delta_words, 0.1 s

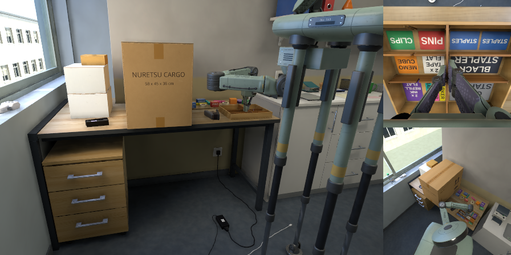R 378 403 1547, -1 100 0, -97 -1 -25, 3. Base. Camera 1194, 1 33 94, 100 -2 0

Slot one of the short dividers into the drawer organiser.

R down 9 tipaway 0 close 3 B500500500
